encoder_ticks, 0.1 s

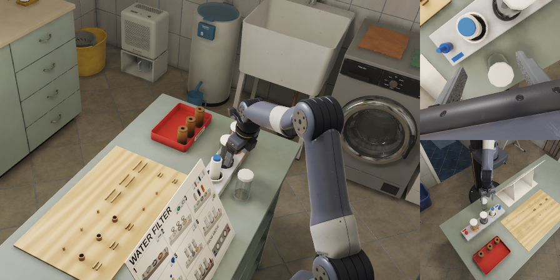R joints 43 46 71 1 52 -28, 478 -385 170, 14 -11 -98, -28 -96 7, 80. Torso joints 592. Base. Camera 150 755 1198, 27 -72 -64, -90 -43 10
2537,2573,2858,2060,2640,1732,80,592,0,0,2048

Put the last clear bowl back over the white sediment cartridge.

2555,2585,2851,2058,2693,1629,80,592,0,0,2048
